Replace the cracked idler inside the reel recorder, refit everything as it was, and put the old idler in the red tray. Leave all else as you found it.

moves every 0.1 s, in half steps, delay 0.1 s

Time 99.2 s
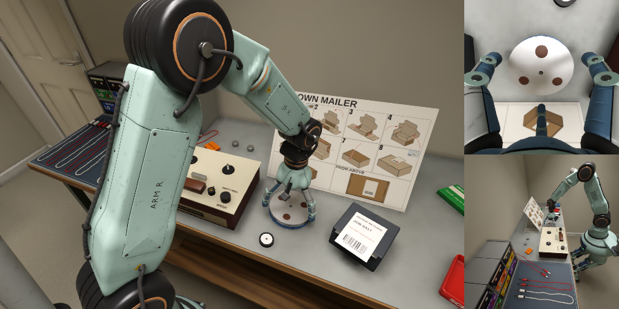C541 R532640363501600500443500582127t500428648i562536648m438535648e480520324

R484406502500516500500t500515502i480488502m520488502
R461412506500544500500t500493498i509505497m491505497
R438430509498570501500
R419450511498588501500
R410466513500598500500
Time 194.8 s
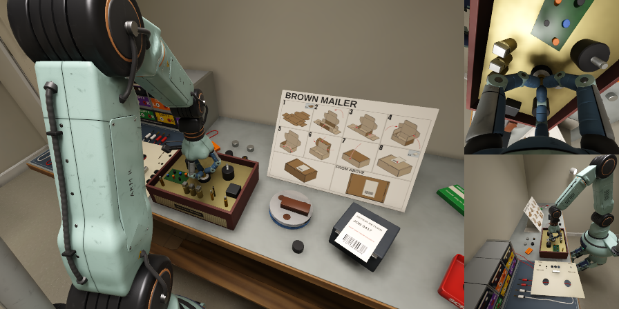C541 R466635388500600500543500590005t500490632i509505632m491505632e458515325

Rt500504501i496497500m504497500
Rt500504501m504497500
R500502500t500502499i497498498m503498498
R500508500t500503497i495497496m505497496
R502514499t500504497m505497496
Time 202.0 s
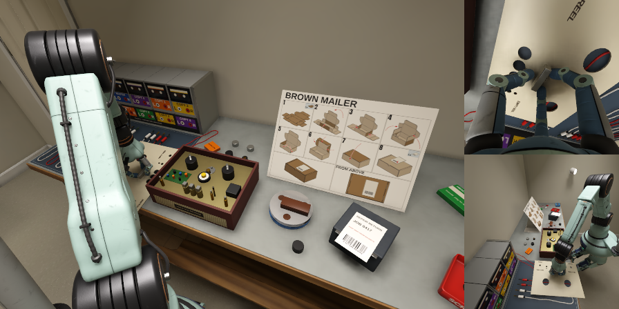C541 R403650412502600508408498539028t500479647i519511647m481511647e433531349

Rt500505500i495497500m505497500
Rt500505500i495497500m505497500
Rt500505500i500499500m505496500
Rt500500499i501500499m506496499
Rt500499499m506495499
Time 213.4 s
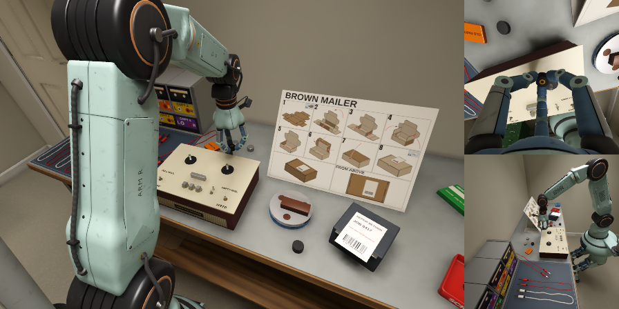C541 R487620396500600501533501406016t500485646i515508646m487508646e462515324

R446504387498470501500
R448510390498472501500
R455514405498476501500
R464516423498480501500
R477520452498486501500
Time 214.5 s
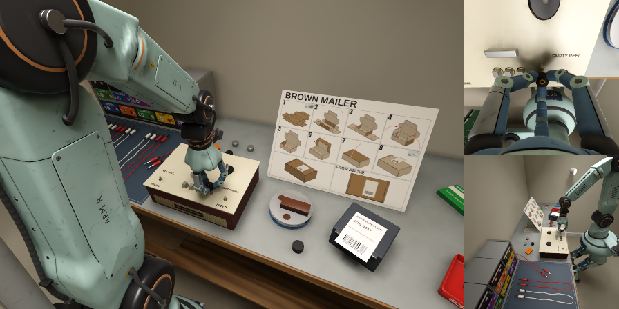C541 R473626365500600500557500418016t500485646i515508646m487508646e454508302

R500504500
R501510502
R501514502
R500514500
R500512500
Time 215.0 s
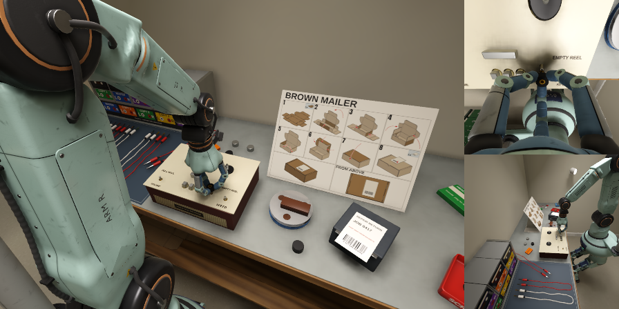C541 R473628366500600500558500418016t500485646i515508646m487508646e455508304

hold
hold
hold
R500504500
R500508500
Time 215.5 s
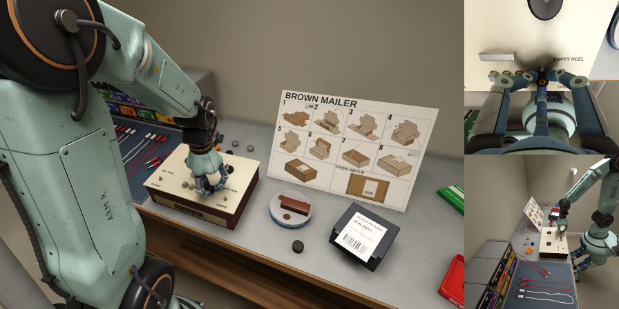C541 R473629366500600500558500418016t500485646i515508646m487508646e455508305

R500512500
R500510500
R500506500i482491489
hold
hold
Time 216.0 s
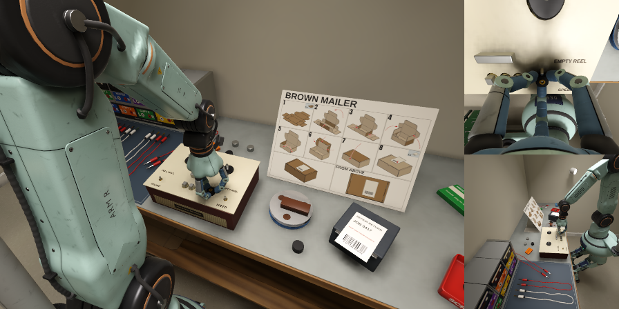C541 R473631366500600500558500418015t500485646i514508646m486508646e455509307

R500498500t500510495i487493493m513493493
R500496500t500503498i496497498m505498498
R500496500t500499500i501500500m499501500
R500494500t500497500i503502500m497502500
R500474500t500495500i504503500m496502500
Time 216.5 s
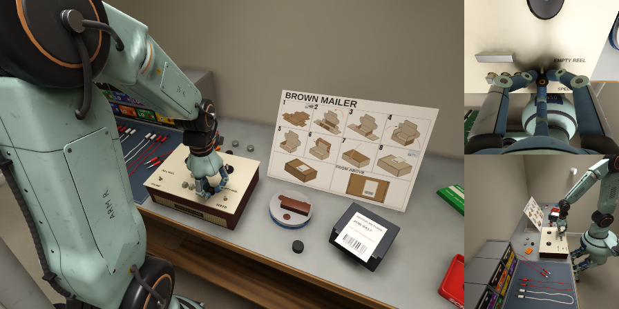C541 R473631366500600500558500418020t500483647i516509646m485509647e455508306

R501456504500498500500t500486500i512507500m488506500
R503460523500486500500t500488500i509505500m490505500
R509474549500468500500t500493500m493504500
R516484587500442500500t500498500
R522492613500424500500
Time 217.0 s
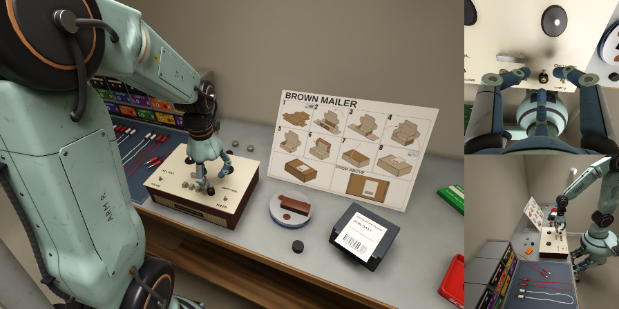C541 R475622376500600500576500435044t500470647i526515646m474515647e456509309

R523498628500414500500i500500501
R523502628500412500500
R524508632501408502500
R522514631501410502500
R523522628503412500500
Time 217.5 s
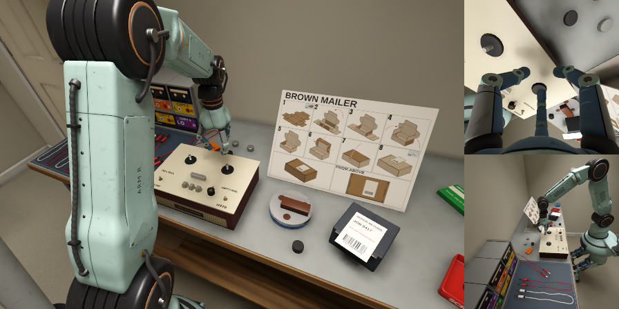C541 R481622411500600499599500512044t500470647i526515647m474515647e463522337

R522530618503420500500
R517542589503440500500
R510556554503462500500
R503568523502482499500
R501574507
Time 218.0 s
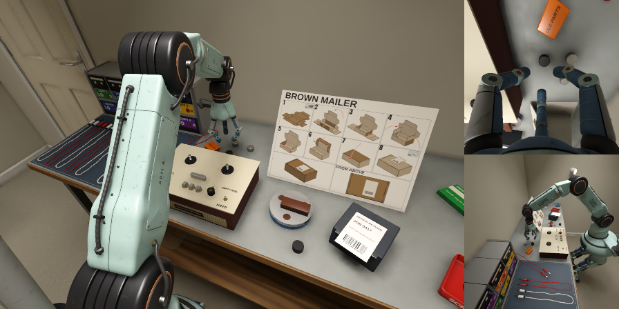C541 R484635432500600499582500557044t500470647i526515647m474515647e466538355

R500560500
R502540499
R500518497
R499506498
hold
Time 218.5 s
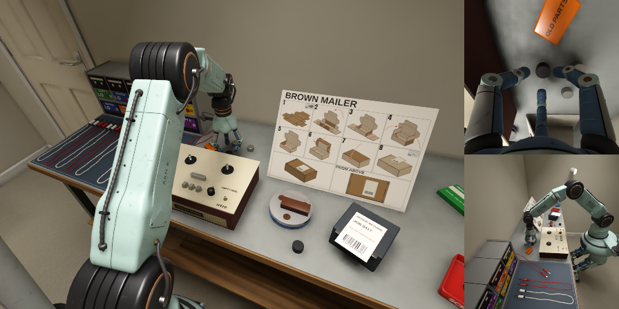C541 R484645432500600500582500557044t500470647i526515647m474515647e467541358

hold
R501510502
R502520503
R502526503
R501526502
R502524499
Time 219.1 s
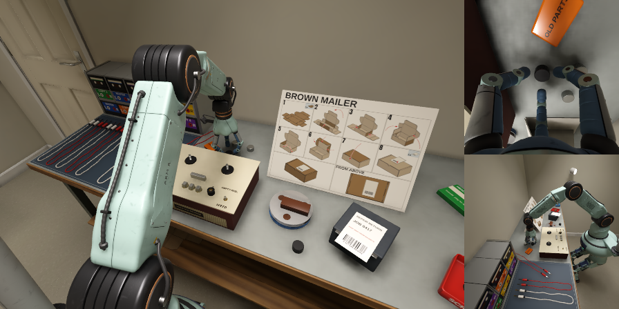C541 R485649432500600500582500557044t500470647i526515647m474515647e468544360

R502518499
R500510500
hold
hold
hold
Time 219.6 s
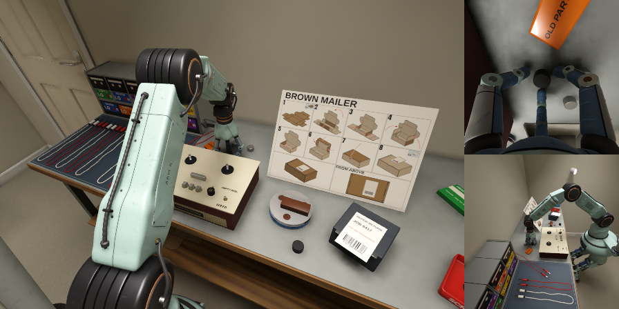C541 R485652432500600500582500557044t500470647i526515647m474515647e468545361

Rt500505500i495497500m504497500
hold
Rt500505500i495497500m505497500
Rt500505500i495497500m505498500
Rt500505500i495497500m505498500
Rt500505500i495497500m505497500
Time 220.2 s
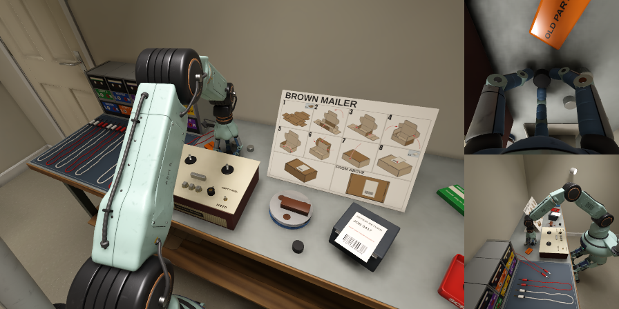C541 R485652432500600500582500557029t500478647i519511647m480512647e468545361

Rt500502500i499499499m502499500
Rt500507497i489494495m510494495
Rt500515492i479488487m520488488
Rt500521488i473484482m527485482
R501486502t500520489i474485483
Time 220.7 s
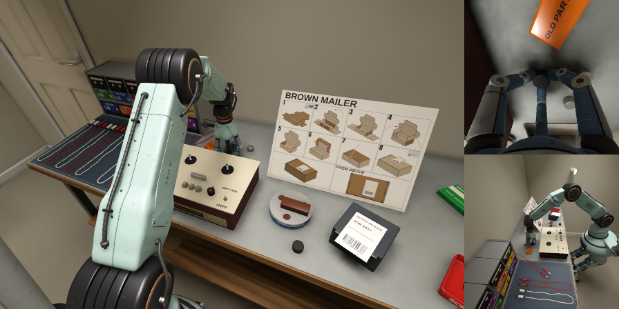C541 R485652432500600500582500557023t500480646i516509646m482510646e468545361

R501460502i475486484
R498430501t500519490
R498406501m525484483
R492398493
R479414481
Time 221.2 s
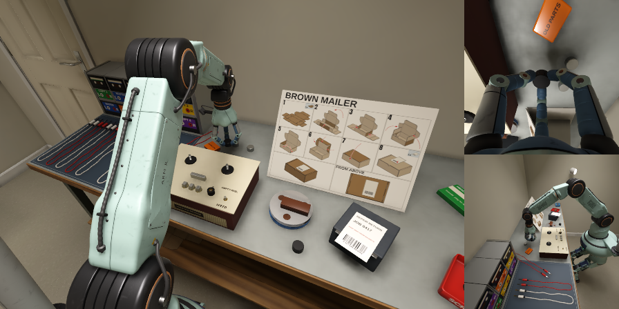C541 R484633432501600500583500557023t500481646i516509646m482510646e466537354

R456430461
R430448438
R412462422
R407478416
R407488416
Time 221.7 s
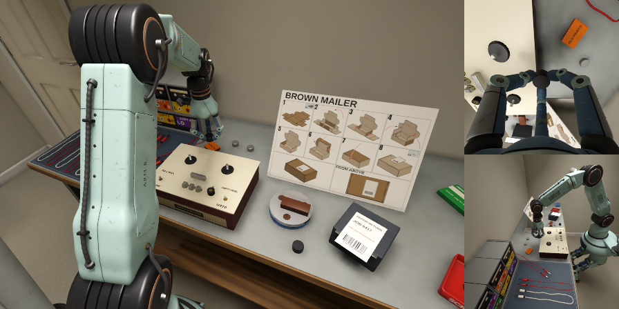C541 R465620415501600501582499557023t500481646i516510646m482510646e458521337

R404494413498498501500
R402500412
R402506412
R409510419
R423514429
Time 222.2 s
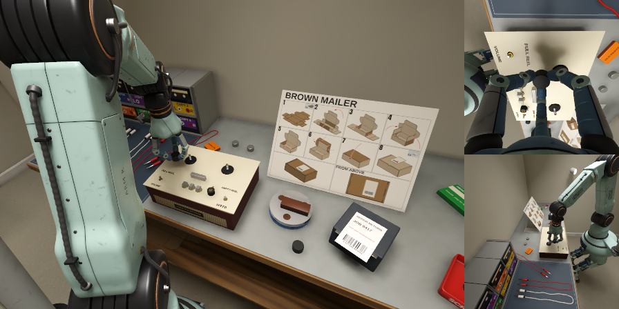C541 R440620391501600501582499557023t500481646i516510646m482510646e452512319

R443518448
R466522471
R486520488
hold
hold
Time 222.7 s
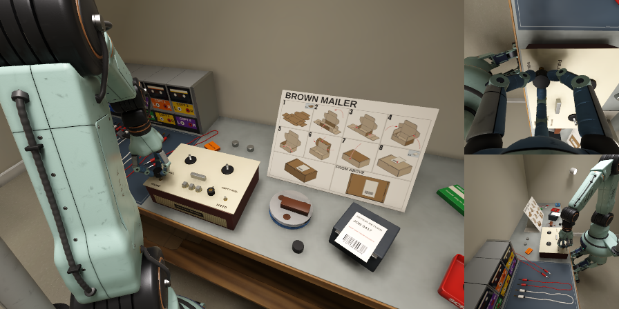C541 R432625383500600500582500557023t500481646i516510646m482510646e451511317

hold
hold
R500502503497500502500
R498504504494500505500
R500506503494500505500
R500506500
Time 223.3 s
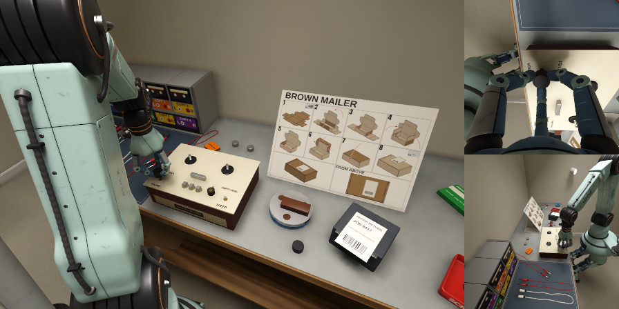C541 R432625384498600497582503557023t500481646i516510646m482510646e451512319

R500508500497500500500
R500510500i476486485m526485483
R498510501500500500500
R500508500
R500506500
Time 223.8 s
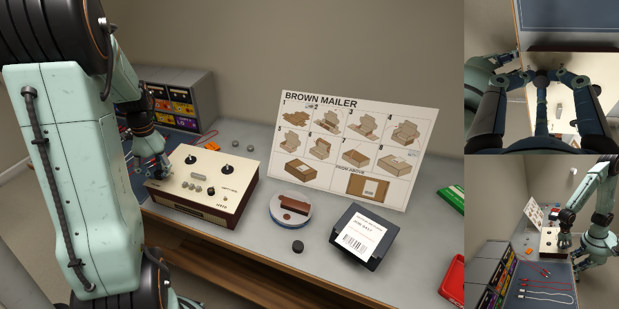C541 R432628384497600496582505557023t500481646i516510646m482510646e451512321

hold
hold
hold
R500506500t500530481i464479470m537478468
R500514500t500540469i455474451m546473448
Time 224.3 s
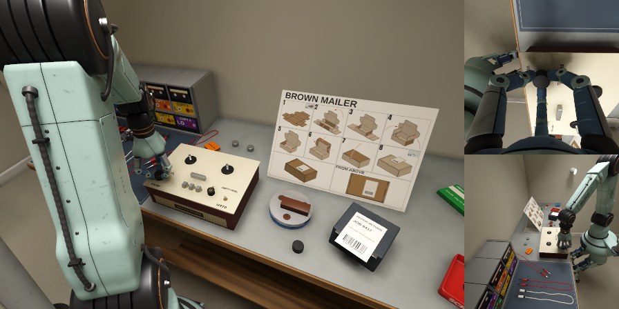C541 R432628384497600496582505557023t500481646i516509646m482511646e451513321

R500516500t500540468i455474450m546473447
R500516500
R502518499m546472447
R502522499m546471447
R502528499i455475449m545471449
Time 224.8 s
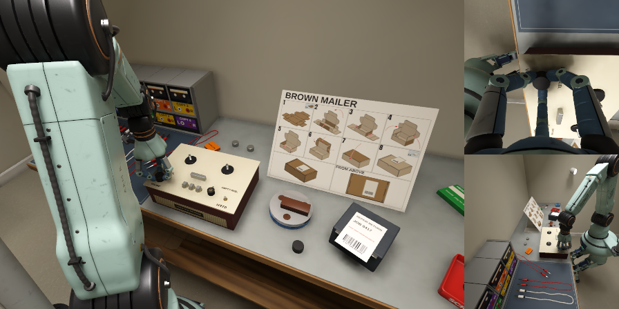C541 R432631384497600496582504557021t500482644i515508644m483512645e450513323

R502532499
R500530497i456477452m545471450
hold
hold
R499518496
R501512494i457478454
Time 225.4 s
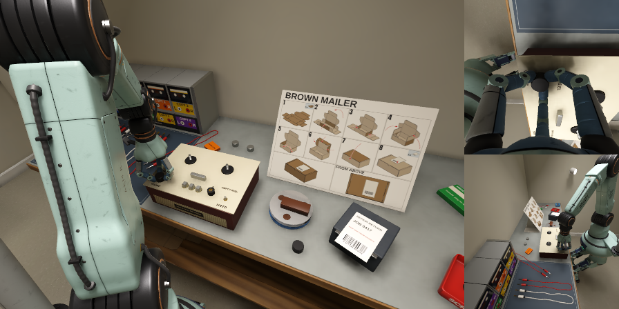C541 R432632384498600496582504557020t500481644i514506643m484513645e450514323

R502504496
R500498497
R500496497
R500494497
hold
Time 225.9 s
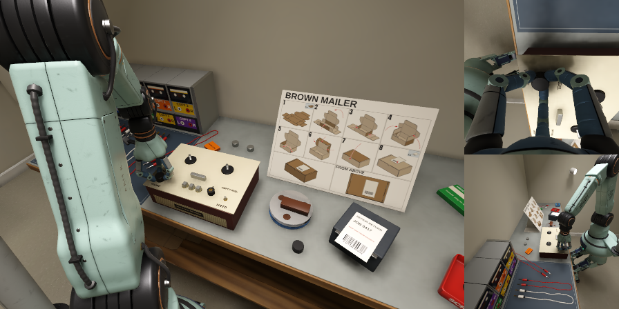C541 R432631384498600496582504557021t500481644i515506643m485514645e450513323

Ri456478452
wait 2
R500498497t500523487i472486480m528481480
Rt500499500i499500500m501500500
Rt500498500i501501500m499501500
R500494497t500496500i502501500m497502500
R500476497t500494500i506504501m494502500
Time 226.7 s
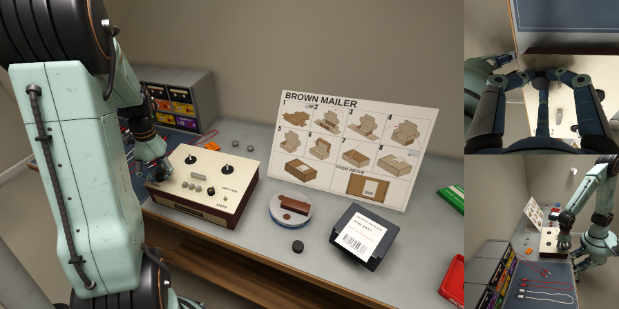C541 R432631384498600496582504557026t500478645i518507644m483515646e450513322

R502456499t500492501i508507501m492501500
R512456493500502500500t500495502i507507502m493500501
R529468485500506500500i504504501m496499501
R559480468500512500500i501502501
R586488454500518497500t500499500
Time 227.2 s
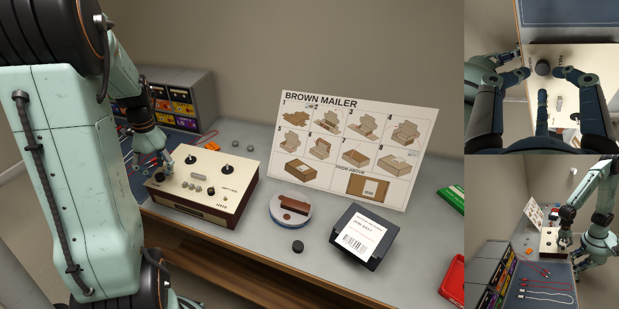C541 R436622381497600496584504555043t500471647i526514646m475515646e453510313

R602492444500522497500
R609496441500522497500
R609498441500522497500
R609500441500522497500
R611504440500522497500
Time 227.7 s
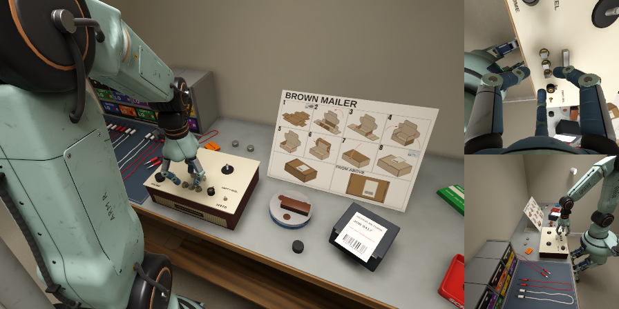C541 R464621367497600498593503537044t500470647i526515646m474515647e453507299

R612506441500524497500
R609508441499524496500
R612512438499524496500
R611518440500522497500
R610520443500522497500
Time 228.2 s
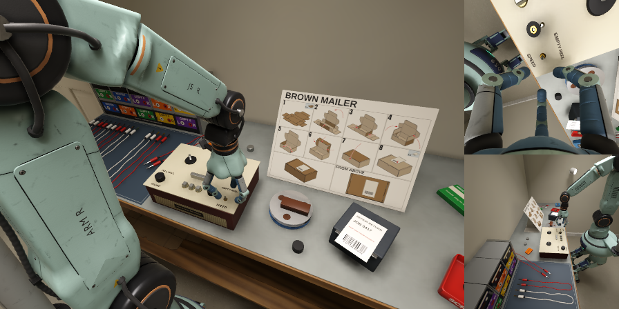C541 R494623351498600499599502516044t500470647i526515646m474515647e452507301

R607526442499522496500
R607534442499522496500
R603546443500520497500
R592554449500518497500
R570562462499514498500
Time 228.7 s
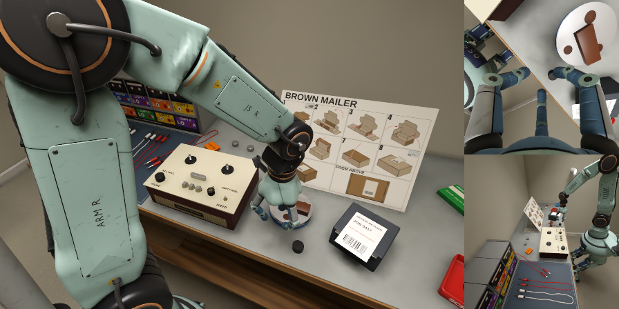C541 R523632336499600501600501496044t500470647i526515646m474515647e468511310

R542562479499510498500
R520552489
R506534495
R500518500500500497500
hold
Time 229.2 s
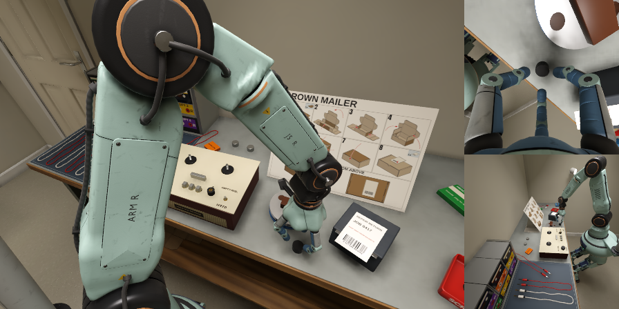C541 R531645332499600500600501490044t500470647i526515646m474515647e479516314

hold
hold
R502510499
R503522498
R504528499
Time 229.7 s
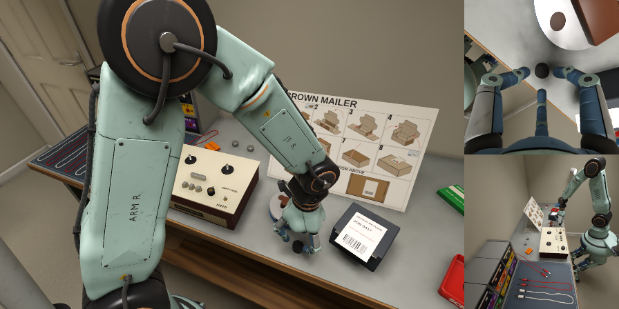C541 R531646332500600500600500490044t500470647i526515646m474515647e481517315

R502528499
R500524500
R498516501
R500508500
hold
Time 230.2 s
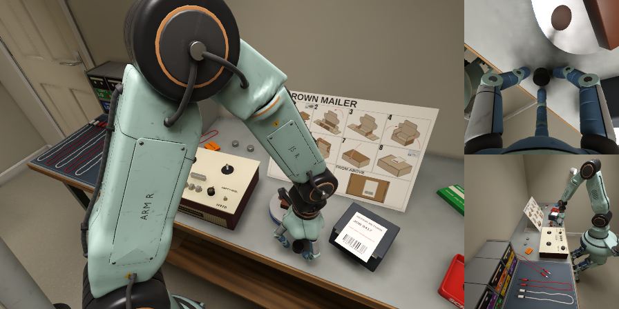C541 R531652332500600500600500490044t500470647i526515646m474515647e485519317

R500500500
hold
Rt500505500i496498500m504497500
hold
Rt500505500i496498500m504497500
Rt500505500i496497500m504497500
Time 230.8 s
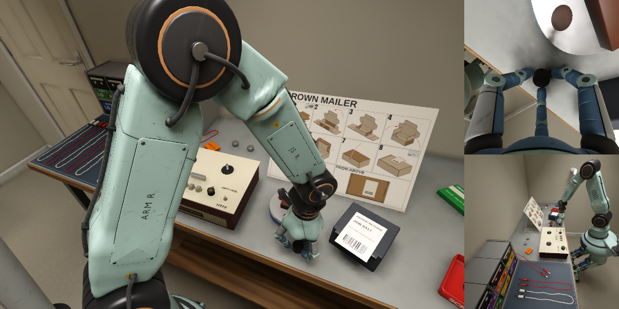C541 R531653332500600500600500490035t500475647i522513646m478513647e485519317

Rt500505500i496497500m504498500
Rt500505500i496497500m505498500
Rt500505500i496498500m505498500
Rt500504498i496498498m505497498
Rt500511494i485492492m514491492
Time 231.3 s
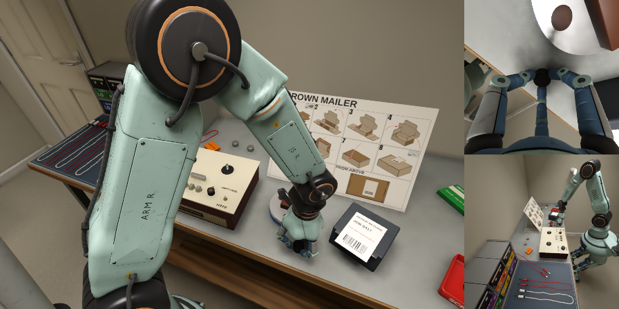C541 R531652332500600500600500490026t500480647i519511647m482511647e485519317

Rt500518490i476486485m523486485
R499496498t500521489i474485483m526485482
R500476500t500520490
R498452501500498500500m525486484
R486428508500494500500i474487484
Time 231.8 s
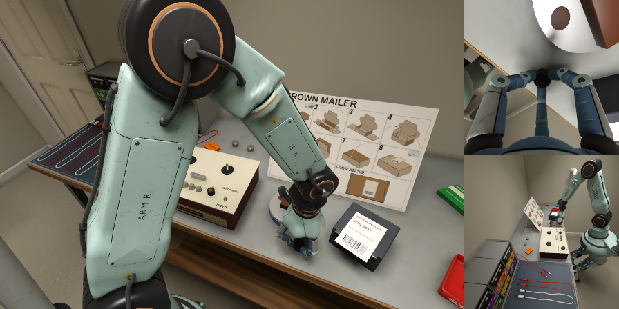C541 R531647332500600500600500491023t500481646i518509646m483510646e481517315

R469414519500486500500t500519490
R441420535498474501500
R418434548498464501500
R405448558500460500500
R398460561501456502500
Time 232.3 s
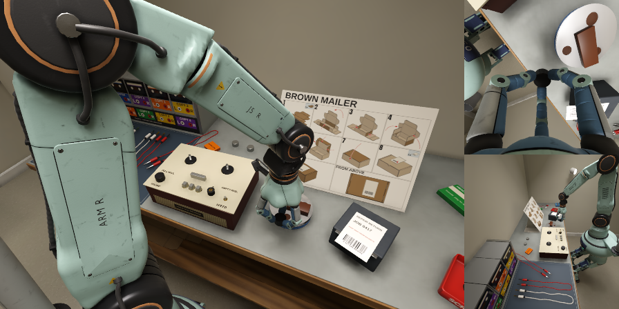C541 R514628342501600500599499516023t500481646i518510646m483510646e459509306

R392470563500454503500
R393478565500454503500
R404488559500458503500
R422498547501466502500
R450510530501478502500
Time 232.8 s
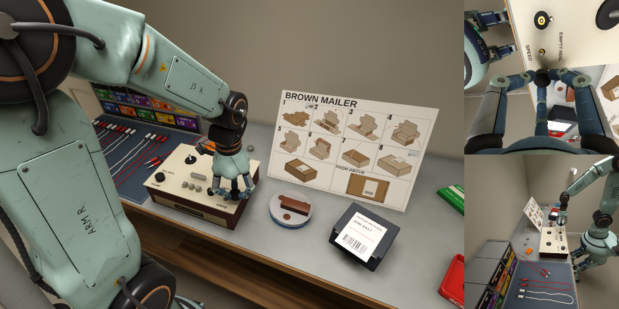C541 R488622357501600499585499553023t500481646i518510646m483510646e452507299

R474516516502488503500
R489514506
R496506501i473487483m524485484
hold
hold
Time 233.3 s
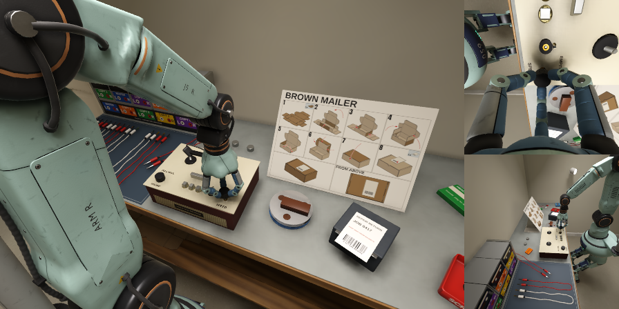C541 R484625359500600500582500557023t500481646i518510646m483510646e453507300

R500502500501500504500
R502506499502500506500
R502510499
R500510500
R500510500
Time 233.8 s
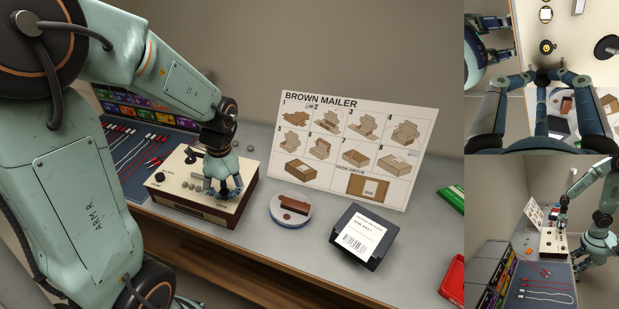C541 R484627359497600501582501557023t500481646i518510646m483509646e453508301

R500510500
hold
Rm525487484
hold
hold
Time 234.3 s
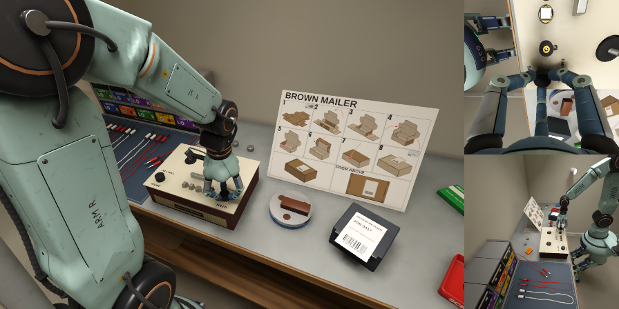C541 R484628359497600501582501557023t500481646i518510646m483510646e454508302

R500506500t500530481i462480469m536480470
R500514500t500539469i454475450m545474451
R500516500t500540468i453474448m546474449
R500516500
R502518499t500538470m546474449
